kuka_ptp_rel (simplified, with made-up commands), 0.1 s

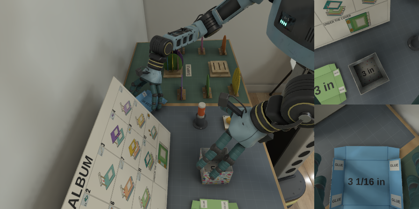R joints 31 33 -39 95 44 -64 90, 576 -137 40, 47 33 -82, 58 -82 0, 112, tips 19 -69 129, 19 69 129, -19 69 129, -19 -69 129. L joints 9 53 -7 135 63 -82 93, 439 199 173, 44 -37 -82, -65 -76 0, 112, tips 19 94 113, 19 -93 114, -19 -93 114, -19 93 114. Torso joints 698. Base. Camera 612 460 600, -10 -70 -71, -97 22 -8

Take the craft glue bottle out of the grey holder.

R: PTP_REL {A1 0.16, A2 0.36, A3 -0.08, A4 3.38, A5 -0.56, A6 -2.29, A7 2.48}
L: PTP_REL {A1 -0.21, A2 0.01, A3 0.03, A4 0.01, A5 -0.09, A6 0.14, A7 -0.06}
SET_torso({t1 0.8})
